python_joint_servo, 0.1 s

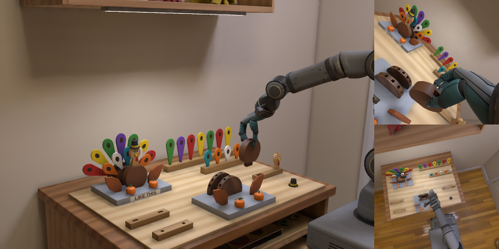R joints -6 1 6 113 -14 34 23, 485 80 1075, -5 0 -100, 100 -3 -5, 19, tips 9 21 106, 19 52 104, 2 53 103. Torso joints 580. Base. Camera -438 1145 1464, 74 -63 -23, -65 -76 2
arm.servo_j([-0.104, 0.016, 0.106, 1.967, -0.244, 0.592, 0.399])
arm.gripper.move(0.019)
arm.move_thumb(0.009, 0.021, 0.106)
arm.move_index(0.019, 0.052, 0.104)
arm.move_middle(0.002, 0.053, 0.103)
torso.move(0.580)
base.move(0.000, 0.000, 0.000)

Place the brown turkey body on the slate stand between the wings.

arm.servo_j([-0.206, 0.003, 0.202, 2.043, -0.433, 0.595, 0.735])
arm.gripper.move(0.004)
arm.move_thumb(0.010, 0.044, 0.100)
arm.move_index(0.018, 0.041, 0.100)
arm.move_middle(0.003, 0.043, 0.098)
